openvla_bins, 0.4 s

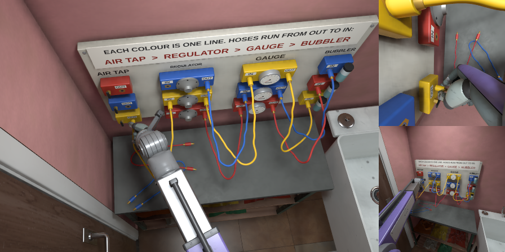R -195 -7 1128, -74 -42 52, 41 34 85, 0, tips 12 47 119, 15 70 123, 7 33 70, -8 29 64, -17 31 56. Base. Camera 1277, 0 -40 -92

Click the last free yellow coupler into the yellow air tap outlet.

129 127 129 128 128 128 1 128 128 128 128 128 128 128 128 128 128 128 128 128 128 128 128 128 128
